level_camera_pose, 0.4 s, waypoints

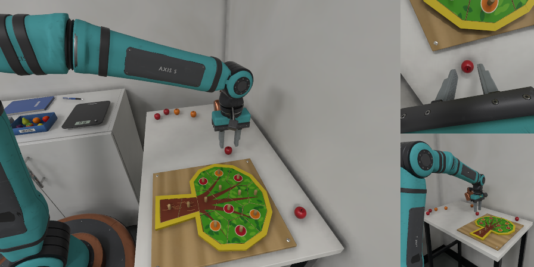R 81 435 516, 0 100 0, -99 0 -16, 40. Base. Camera 483, -2 60 80, 100 4 0
R520609379500600500401500484040 B500500500

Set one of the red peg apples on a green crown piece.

R520616379
